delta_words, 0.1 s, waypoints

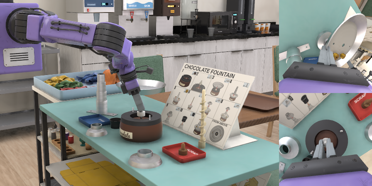R 5 412 1515, 34 94 2, 7 0 -100, 12. L -69 383 1849, 37 84 -39, 58 -54 -61, 3. Base. Camera 537, 0 23 97, 100 0 0

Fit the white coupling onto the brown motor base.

R left 1 down 10 near 1 tipaway 0 close 6 L left 1 up 2 near 1 tipaway 0 close 3 B500500500
